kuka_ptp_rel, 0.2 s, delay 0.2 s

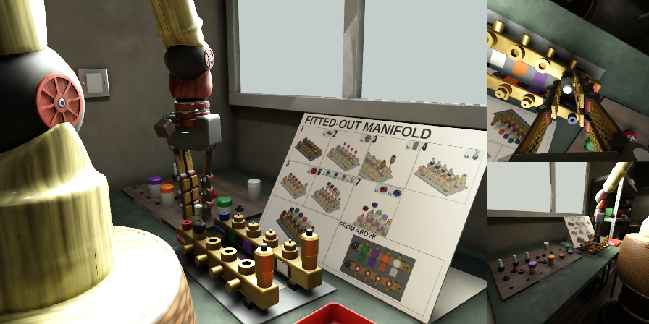R joints -48 -8 39 120 -1 29 6, 274 265 962, 0 0 -100, -66 75 0, 22. Torso joints 261. Base. Camera 104 -442 1215, 34 91 -22, 93 -36 -3

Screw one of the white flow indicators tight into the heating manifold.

PTP_REL {A1 -0.08, A2 0.04, A3 -0.11, A4 0.08, A5 0.13, A6 0.02, A7 -26.16}
